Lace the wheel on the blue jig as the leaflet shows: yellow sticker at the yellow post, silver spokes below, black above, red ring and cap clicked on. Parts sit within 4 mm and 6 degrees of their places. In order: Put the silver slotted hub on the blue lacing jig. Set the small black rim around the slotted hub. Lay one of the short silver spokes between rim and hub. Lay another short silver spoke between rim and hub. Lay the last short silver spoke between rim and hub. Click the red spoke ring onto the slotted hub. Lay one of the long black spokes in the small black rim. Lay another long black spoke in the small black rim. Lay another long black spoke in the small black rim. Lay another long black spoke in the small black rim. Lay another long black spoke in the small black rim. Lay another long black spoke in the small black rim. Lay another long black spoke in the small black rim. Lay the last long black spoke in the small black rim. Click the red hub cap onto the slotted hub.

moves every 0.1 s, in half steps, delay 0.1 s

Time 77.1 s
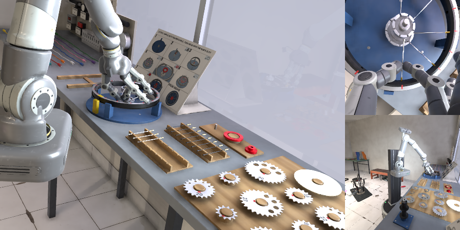C522 R467616569522594526597483481000t500488676i530606670m500509678r470611668e430489477

R499510506466502494500
R499510506464502493500
R499512506464500493500
R499512506466500494500
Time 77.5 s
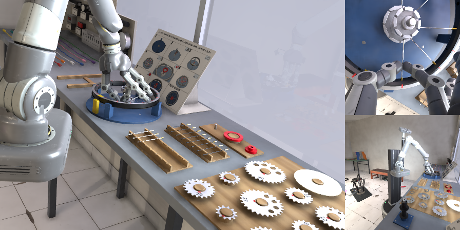C522 R467619569525597503596476485000t500488676i530606670m500509678r470611668e434493490

R498512506466500492500
R498510504470498494500
R499510502474498495500
R500508500479500498500
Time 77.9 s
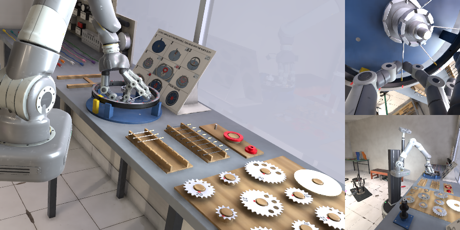C522 R467621570529593479595468492000t500488676i530606670m500509678r470611668e436500504

R500506500485500500500
hold
R500500500497500501500
hold
